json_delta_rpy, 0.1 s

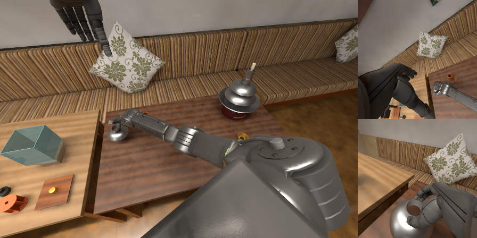R 677 -25 113, 11 52 -85, 98 -21 0, 39, tips 12 13 104, 20 64 105, 5 65 105, -9 35 47, -19 35 43. L 470 -91 603, 0 0 -100, -100 0 0, 81, tips 13 10 103, 18 -89 104, 3 -90 105, -11 -90 102, -24 -88 86. Camera 117 -45 728, 52 -37 -77, -58 -81 0

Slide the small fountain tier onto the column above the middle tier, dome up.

{"right": {"position": {"x": -0.6, "y": -19.1, "z": 10.9}, "rotation": {"roll": 0.2, "pitch": -0.1, "yaw": -1.4}, "grip": 0.30}}
